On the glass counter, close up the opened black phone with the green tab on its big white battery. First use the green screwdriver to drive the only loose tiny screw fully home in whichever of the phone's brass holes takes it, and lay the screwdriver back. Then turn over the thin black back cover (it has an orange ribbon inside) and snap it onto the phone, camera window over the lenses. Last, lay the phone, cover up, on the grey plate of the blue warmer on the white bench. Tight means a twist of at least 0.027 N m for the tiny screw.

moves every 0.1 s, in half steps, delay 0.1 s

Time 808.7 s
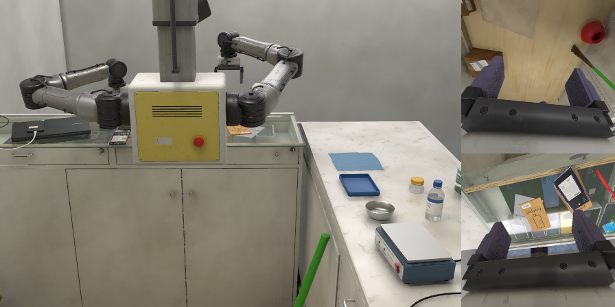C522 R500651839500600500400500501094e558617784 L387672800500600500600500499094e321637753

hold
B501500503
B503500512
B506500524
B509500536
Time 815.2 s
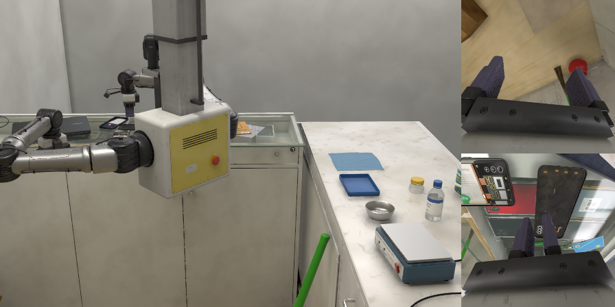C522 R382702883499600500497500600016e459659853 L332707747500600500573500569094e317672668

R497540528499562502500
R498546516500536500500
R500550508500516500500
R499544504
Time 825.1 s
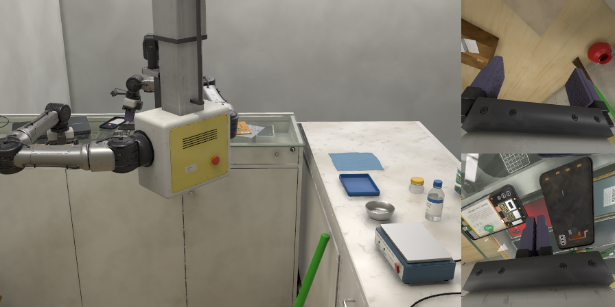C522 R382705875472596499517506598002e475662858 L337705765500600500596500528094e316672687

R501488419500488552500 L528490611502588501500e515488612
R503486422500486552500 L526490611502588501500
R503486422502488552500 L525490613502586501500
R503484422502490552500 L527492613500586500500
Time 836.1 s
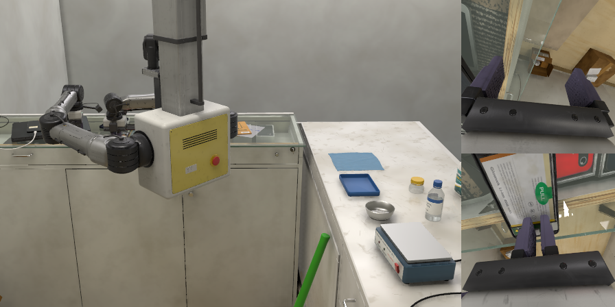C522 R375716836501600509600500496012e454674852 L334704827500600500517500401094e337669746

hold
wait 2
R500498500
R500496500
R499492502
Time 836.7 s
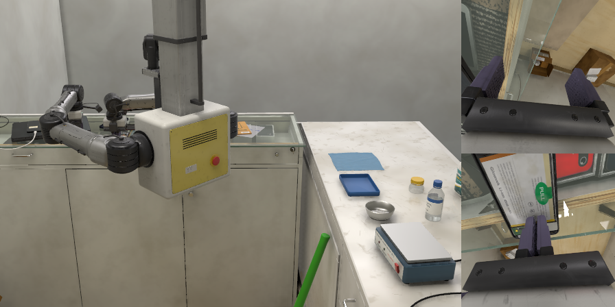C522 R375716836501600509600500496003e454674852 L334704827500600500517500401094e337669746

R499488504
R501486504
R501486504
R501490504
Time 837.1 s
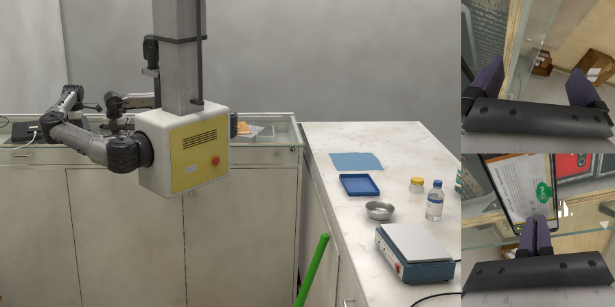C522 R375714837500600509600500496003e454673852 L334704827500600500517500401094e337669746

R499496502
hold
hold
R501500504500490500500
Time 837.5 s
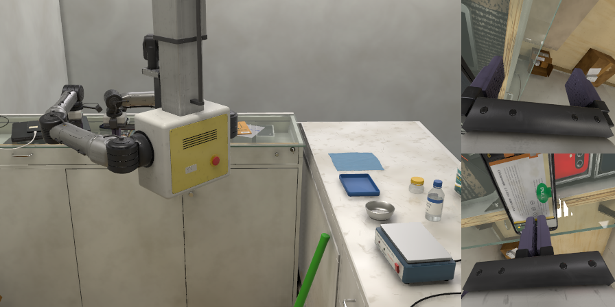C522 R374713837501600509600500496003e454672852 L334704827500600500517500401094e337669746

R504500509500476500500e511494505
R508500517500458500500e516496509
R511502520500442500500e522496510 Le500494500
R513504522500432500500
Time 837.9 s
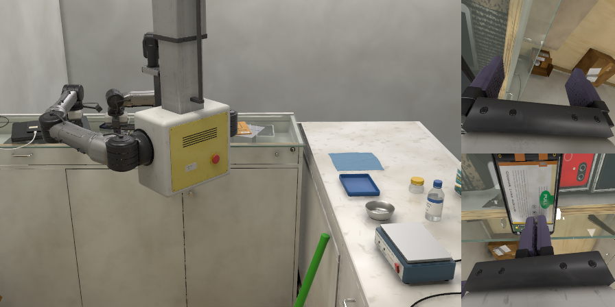C522 R376713840498600508597500523003e457671853 L334704827500600500517500401094e337668746

R517502523500428500500
R520498518499426502500
R524504511500426500500
R530506504500426500500
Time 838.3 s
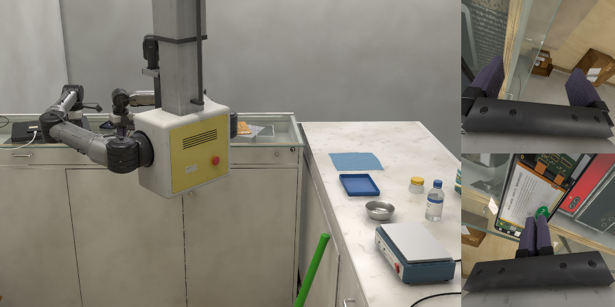C522 R380713844494600506573500569003e463672856 L334704827500600500517500401094e337668746

R533508501500426500500
R533506501500428500500
R531506500500430500500
R527508501500438500500
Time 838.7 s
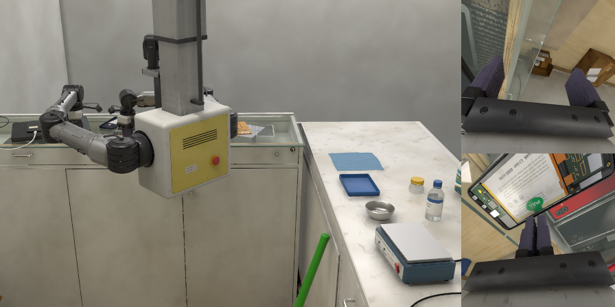C522 R387715844492600502529500596003e471674858 L334704827500600500517500401094e337668746

R522510502500452500500
R513510499500470500500
R506510500500486500500
R502508501
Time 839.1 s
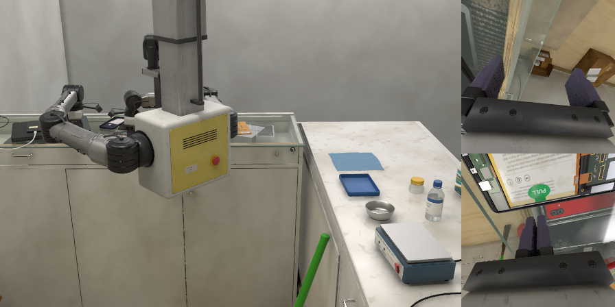C522 R390717844491600500504500600003e474675859 L334704827500600500517500401094e337668746

R500506500
R500504500
hold
hold
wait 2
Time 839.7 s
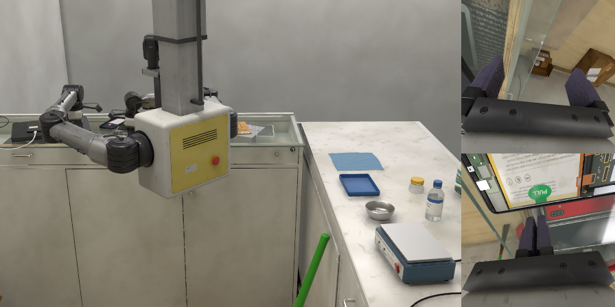C522 R390718844492600500504500600003e474676859 L334704827500600500517500401094e337668746

R500500500500500500515
hold
hold
hold
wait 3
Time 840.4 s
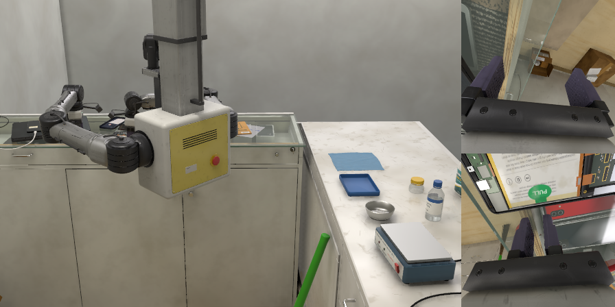C522 R390718844491600500504500600018e474676859 L334704827500600500517500401094e337668746

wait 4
R500498500
R500496500
R500494500
R500494500
hold
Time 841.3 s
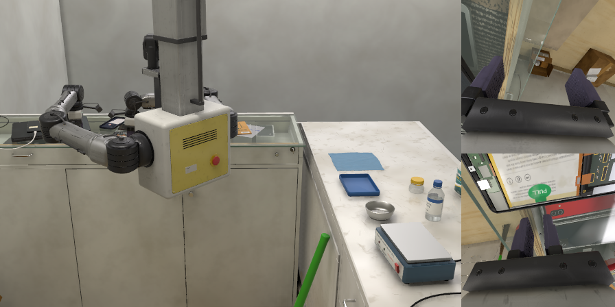C522 R390717844491600500504500600018e474675859 L334704827500600500517500401094e337668746

R500498500
hold
hold
R499500502500510500500
R501500502498524499500
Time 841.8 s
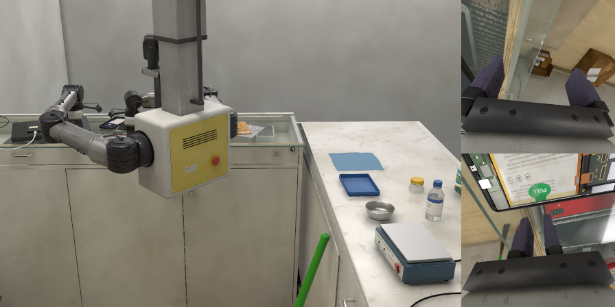C522 R390716844491600501507500600018e474675859 L334704827500600500517500401094e337668746

R503500505498544499500
R506498508499560498500
R506498510499570498500e502492501
R506498510499576498500e502492501
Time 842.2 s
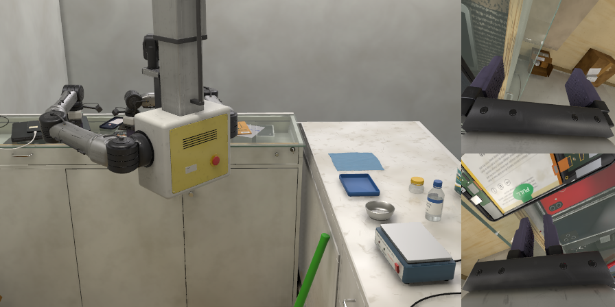C522 R391716845493600502544501590018e474675859 L334704827500600500517500401094e337668746

R508500510501578498500e500494500
R508500510501576498500e500498500 L502502499
R506500508500566500500e500498500 L515502500
R504502507500554500497 L526502503
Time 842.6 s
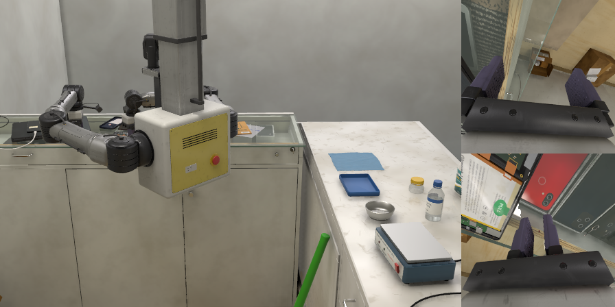C522 R392716847496600505584501555018e475674859 L335704827500600500517500401094e337668746

R503502505500536500500 L545502504
R501502502500518500500 L557504503
R500502500500506500500 L564506503
L563506505
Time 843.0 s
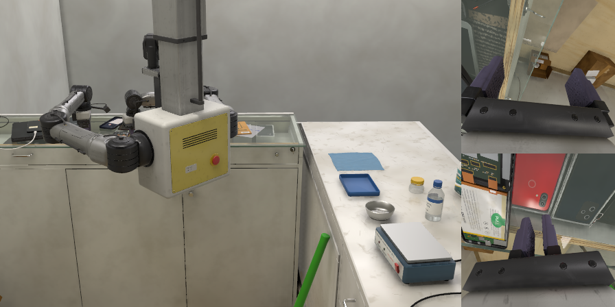C522 R393717848497600506592501540015e475674859 L346705827500600500517500401094e337669747

L555506504
L543504503
L525502500
L510500501
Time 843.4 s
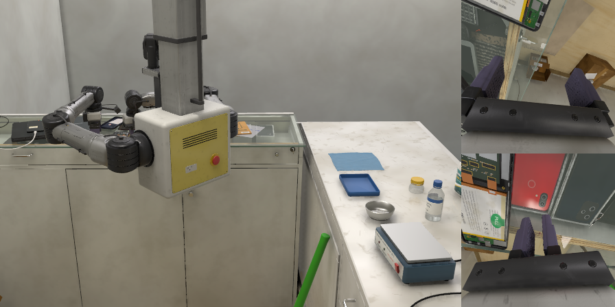C522 R393717848497600506592500540015e474674859 L355706828500600500517500401094e339670748

hold
hold
hold
R500502500
R498504499
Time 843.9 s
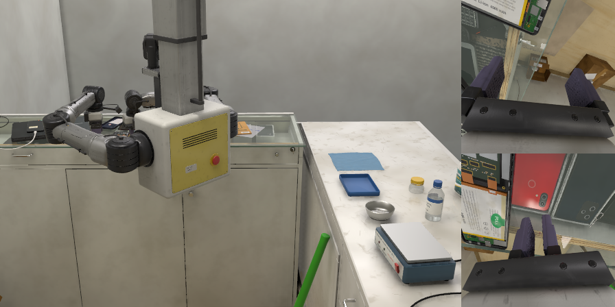C522 R393717848497600506592501540015e474674859 L355706828500600500517500401094e339670749

R498504499
R498504499
R500504500
R500504500
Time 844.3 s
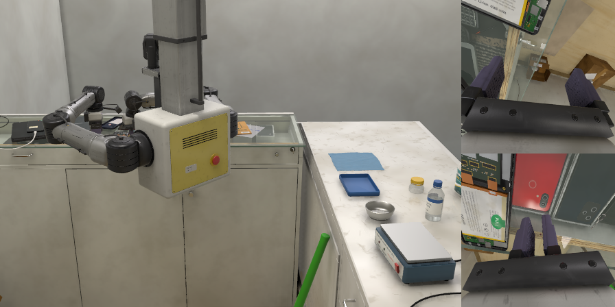C522 R392717848497600506592500540015e474674859 L355706828500600500517500401094e339670749

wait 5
R500500500
hold
hold
R501500502
hold
hold
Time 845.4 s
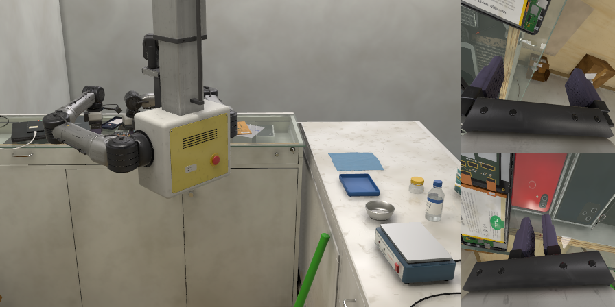C522 R392718848497600506592500540015e474675859 L355706828500600500517500401094e339670749

hold
R500500500500500500491
hold
hold
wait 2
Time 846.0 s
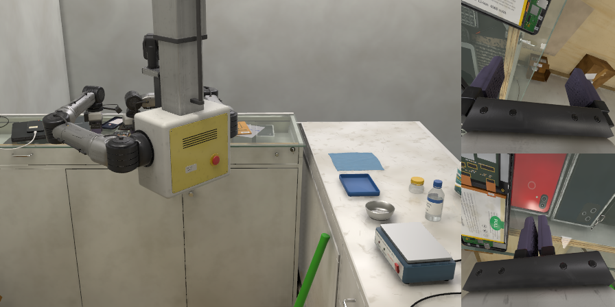C522 R392718848497600506592500540003e474675859 L355706828500600500517500401094e339670749

hold
hold
hold
hold
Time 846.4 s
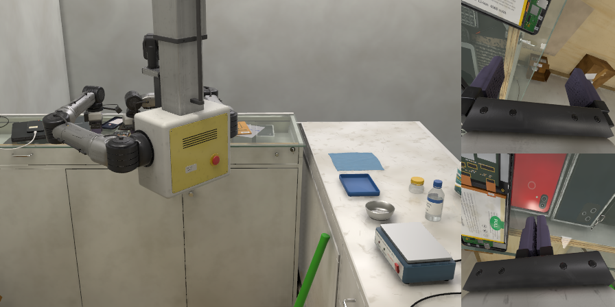C522 R392718848497600506592500540003e474675859 L355706828500600500517500401094e339670749

R500500500500500500506
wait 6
R500500500500500500493
hold
hold
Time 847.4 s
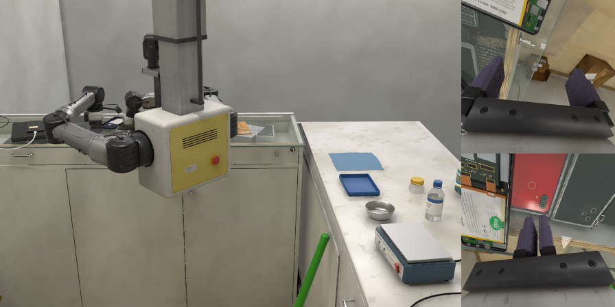C522 R392718848497600506592500540007e474675859 L355706828500600500517500401094e339670749

hold
hold
hold
hold
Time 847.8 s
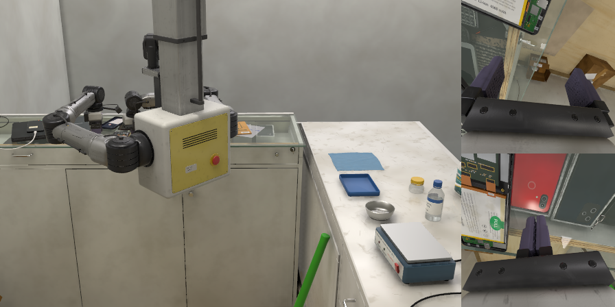C522 R392718848497600506592500540002e474675859 L355706828500600500517500401094e339670749

R500500500500500500509
hold
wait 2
R500498500
R500498500500500500509
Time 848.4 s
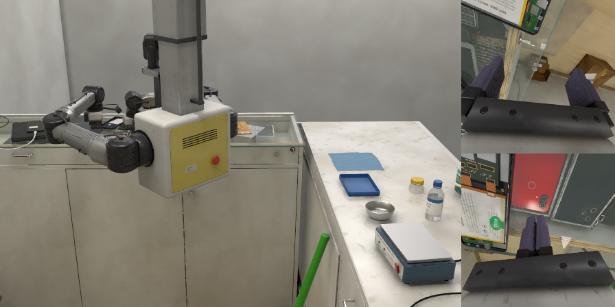C522 R392718848497600506592500540002e474675859 L355706828500600500517500401094e339670749

R498496499500500500509
R500498500500500500509
R500498500500500500509
hold
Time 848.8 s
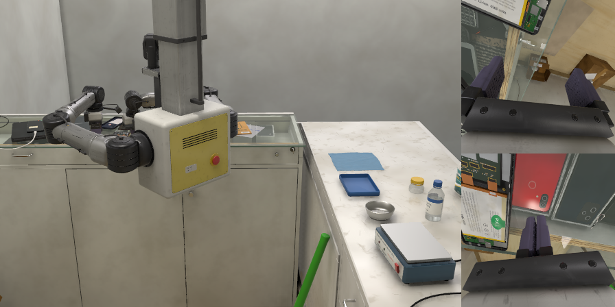C522 R392717848497600506592501540002e474674859 L355706828500600500517500401094e339670749

R500500500500500500509
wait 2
R500496500
R501492498
R499486498501498502500
R497482497500494506500
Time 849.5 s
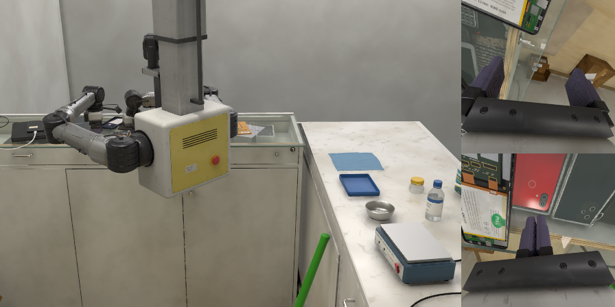C522 R392716848497600506592501540002e474674859 L355706828500600500517500401094e339670749

R491482495501486513500
R486486492501476521500
R483490487503470528500
R483492487502468532500
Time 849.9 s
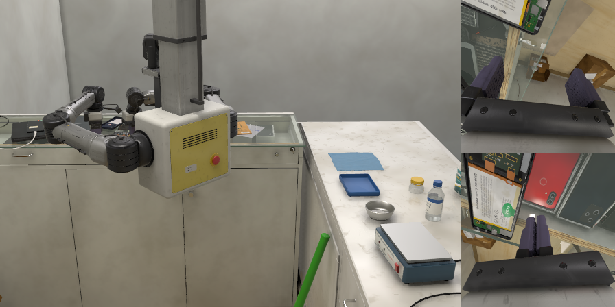C522 R390713846482598506584512553002e478674860 L355706828500600500517500401094e339670749

R483494485504468532500
R483494485506468533500
R483494485508468533500
R483494485510468534500
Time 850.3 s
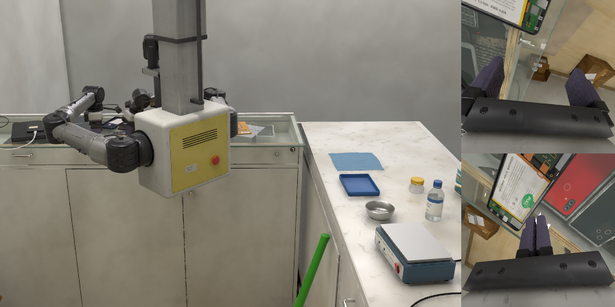C522 R387711844462592503567525570002e483677860 L355706828500600500517500401094e339670749

R484496483511470534500
R486496484513470535500
R486494484515472535500e531518500
R487494486515472535500e529516500
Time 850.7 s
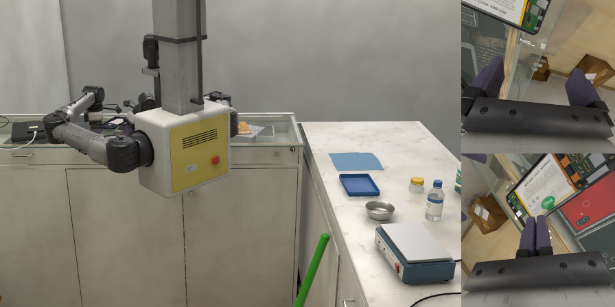C522 R383710840438578500540531586002e490682861 L355706828500600500517500401094e339670748

R488494484518474534500
R488496484518476534500
R488494482520478534500
R490496485522478535500
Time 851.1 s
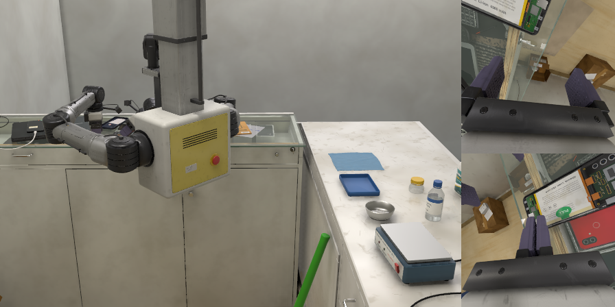C522 R380709837423564497519527594002e494686860 L355706828500600500517500401094e339670748

R490496485524480535500
R490496483524482535500
R492496483524484535500
R493498486522486533500
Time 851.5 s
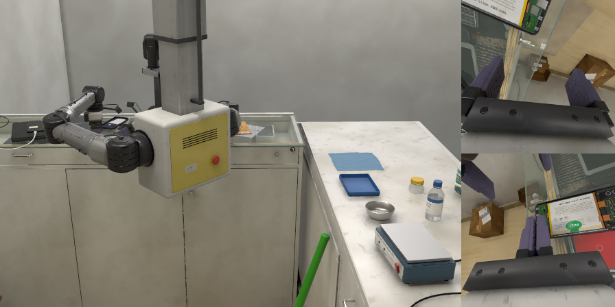C522 R378708834410543495500513599002e498692859 L355706828500600500517500401094e339670749

R495500488518490526500
R496502493512492518500e505518495
R497500497506496510500
hold
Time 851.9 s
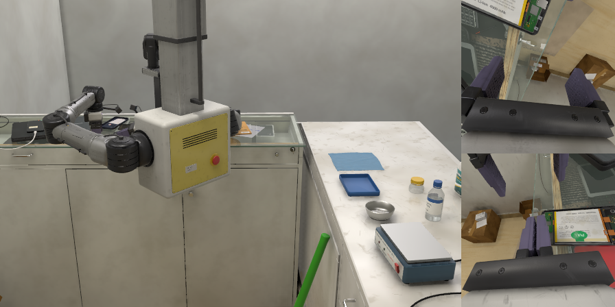C522 R377708832404528492492500600002e500699858 L355706828500600500517500401094e339670748

R500500500
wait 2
Re499492502
Re498478506
Re498470508
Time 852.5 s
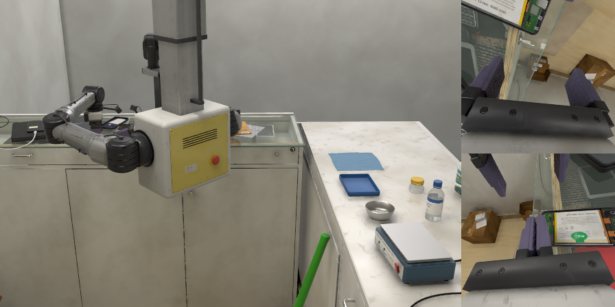C522 R377708832404528492492500600002e500697858 L355706828500600500517500401094e339670749

Re498468508
hold
hold
hold
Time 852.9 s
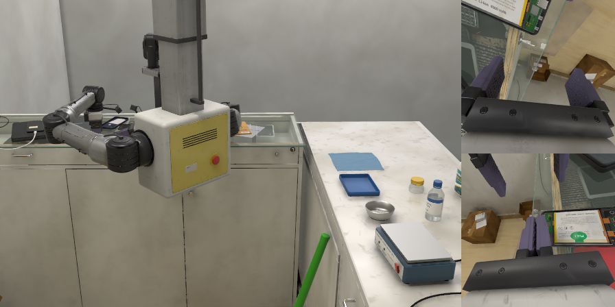C522 R377708832404528493492500600002e500693859 L355706828500600500517500401094e339670749

R501502498502500501500
R501506498506500502500
R499510498506500500500e499514498
R498510499506500500500e499520496
R500508500e501518496
